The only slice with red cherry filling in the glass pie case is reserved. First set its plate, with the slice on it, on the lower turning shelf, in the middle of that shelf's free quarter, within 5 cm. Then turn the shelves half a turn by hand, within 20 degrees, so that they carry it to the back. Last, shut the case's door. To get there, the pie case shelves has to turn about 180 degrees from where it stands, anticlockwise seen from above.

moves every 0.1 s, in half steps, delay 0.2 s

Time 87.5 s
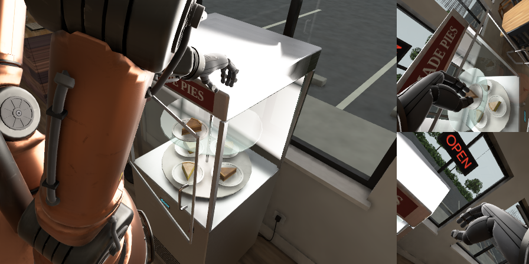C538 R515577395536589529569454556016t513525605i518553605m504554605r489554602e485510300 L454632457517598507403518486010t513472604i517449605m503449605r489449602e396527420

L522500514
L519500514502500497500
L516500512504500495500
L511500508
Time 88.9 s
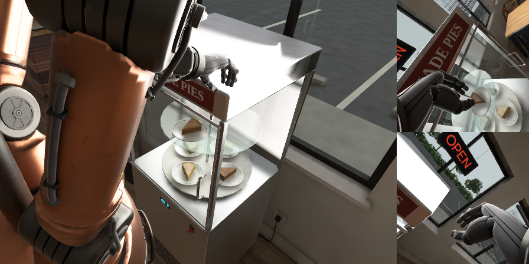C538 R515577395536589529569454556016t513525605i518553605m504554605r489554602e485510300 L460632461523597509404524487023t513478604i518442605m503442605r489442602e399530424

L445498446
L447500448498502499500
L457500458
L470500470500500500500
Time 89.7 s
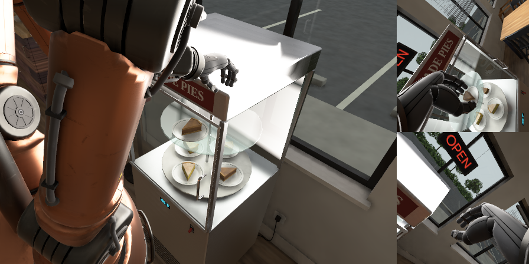C538 R514577395536589529569454556016t513525605i518553605m504554605r489554602e485510300 L443632444523597510404524487029t513482604i518439605m503439605r489439602e390524416

hold
hold
hold
hold
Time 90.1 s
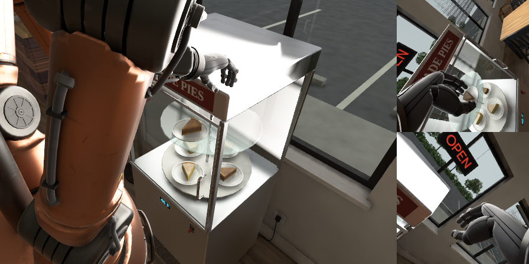C538 R515577395536589529569454556016t513525605i518553605m504554605r489554602e485510300 L443632445523597509404524487029t513482604i518439605m503439605r489439602e390524416

hold
hold
hold
hold
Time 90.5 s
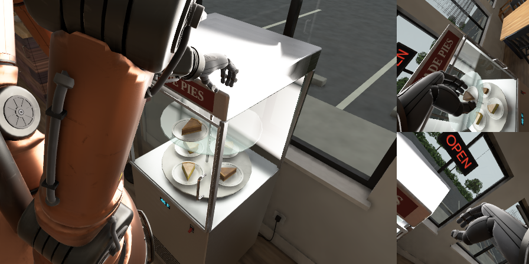C538 R515577395536589529569454556016t513525605i518553605m504554605r489554602e485510300 L443632445523597509404524487029t513482604i518439605m503439605r489439602e390524416

done
